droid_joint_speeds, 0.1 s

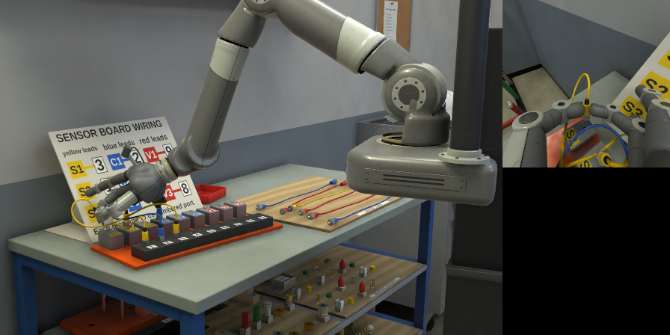R joints 1 52 6 110 135 48 -100, 751 166 95, 73 45 -51, 55 -84 5, 6, tips 0 -15 158, 30 94 176, 0 15 159, -30 95 176. Torso joints 865. Base. Camera -159 1385 506, 38 -90 -20, -92 -39 1

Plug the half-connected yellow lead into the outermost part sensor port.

[0.00, 0.00, 0.00, 0.00, 0.00, 0.00, 0.00, 1.00, 0.000, 0.000, 0.000, 0.000, 0.000, 0.000, 0.000, 0.000, 0.000, 0.000, 0.000, 0.000, 0.000, 0.000, 0.000, 0.00]
